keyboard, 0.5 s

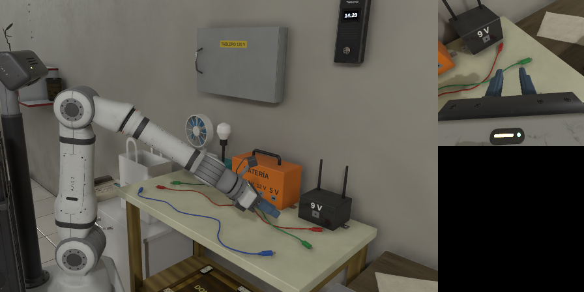R 162 455 949, 81 57 14, 18 -1 -98, 29. Camera 551, 1 27 96, 100 -2 0

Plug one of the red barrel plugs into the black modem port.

> d62 f6 w36 e8 l2
